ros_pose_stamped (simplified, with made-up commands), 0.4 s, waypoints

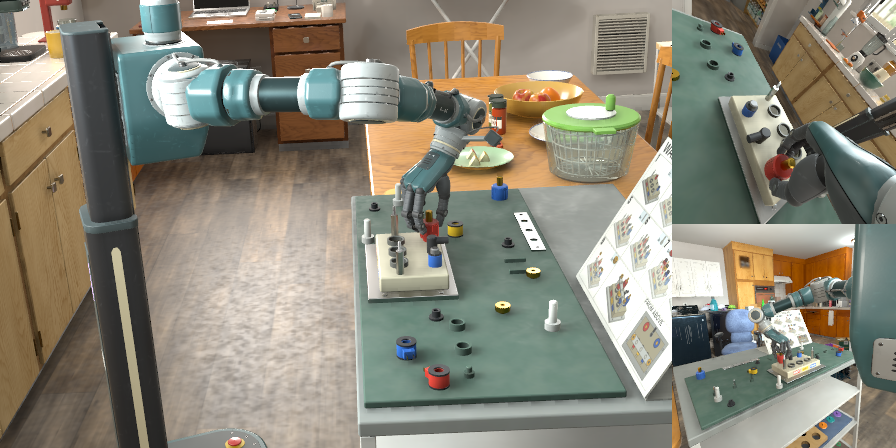R 476 -272 886, 0 0 -100, -96 -29 0, 32, tips 15 22 124, 24 69 125, 6 69 126, -10 40 66, -21 39 59. Base. Camera -216 -1800 1548, 29 88 -36, 94 -33 -5
pose: {position: {x: 0.4765, y: -0.2719, z: 0.8861}, orientation: {x: 0.804, y: -0.594, z: 0.000, w: 0.000}}
gripper: {position: 0.0320}
thumb: {thumb_x: 0.0148, thumb_y: 0.0220, thumb_z: 0.1244}
index: {index_x: 0.0235, index_y: 0.0693, index_z: 0.1249}
middle: {middle_x: 0.0061, middle_y: 0.0687, middle_z: 0.1255}
ring: {ring_x: -0.0100, ring_y: 0.0400, ring_z: 0.0660}
little: {little_x: -0.0211, little_y: 0.0390, little_z: 0.0593}
base: {forward: 0.0000, left: 0.0000, turn_left: 0.000}

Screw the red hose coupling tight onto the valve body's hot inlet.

pose: {position: {x: 0.4767, y: -0.2726, z: 0.8855}, orientation: {x: 0.581, y: -0.814, z: 0.001, w: -0.001}}
gripper: {position: 0.0165}
thumb: {thumb_x: 0.0162, thumb_y: 0.0374, thumb_z: 0.1208}
index: {index_x: 0.0233, index_y: 0.0627, index_z: 0.1237}
middle: {middle_x: 0.0061, middle_y: 0.0619, middle_z: 0.1229}
ring: {ring_x: -0.0100, ring_y: 0.0400, ring_z: 0.0640}
little: {little_x: -0.0212, little_y: 0.0395, little_z: 0.0589}
base: {forward: 0.0001, left: -0.0001, turn_left: 0.000}
